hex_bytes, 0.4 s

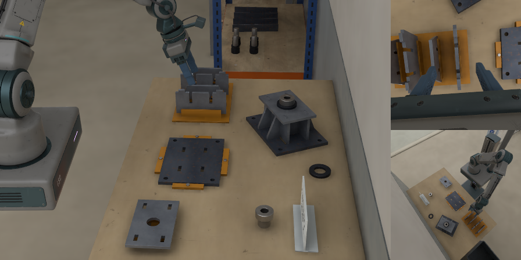R -37 794 1594, 35 94 -3, -10 0 -100, 70. Base. Camera 935, -2 53 85, 100 4 0

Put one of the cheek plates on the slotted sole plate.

7DD811AB27FB7FF802A85800800800
